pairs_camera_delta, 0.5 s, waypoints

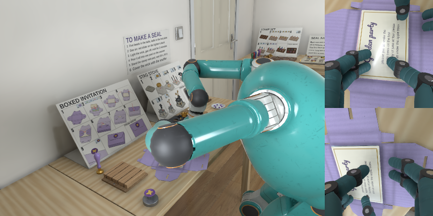R 111 170 1086, -15 89 43, 95 24 -19, 29, tips 0 -24 145, 12 23 146, -12 23 147. L 35 201 1029, 12 55 83, 97 9 -21, 24, tips 0 21 145, 12 -20 146, -12 -20 146. Base. Camera 607, -7 -93 -37

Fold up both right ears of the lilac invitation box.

R: position x=+26 y=-9 z=+51 rotation rx=+1.3 ry=+0.1 rz=-0.5 grip=-1 thumb thumb_x=+0 thumb_y=+0 thumb_z=+0 index index_x=+0 index_y=+0 index_z=+0 middle middle_x=+0 middle_y=+1 middle_z=+0 | L: position x=+0 y=+0 z=+0 grip=+1 thumb thumb_x=+0 thumb_y=+1 thumb_z=+0 index index_x=+0 index_y=+0 index_z=+0 middle middle_x=+0 middle_y=+0 middle_z=+0 | base forward=+0 left=+0 turn_left=+0.0
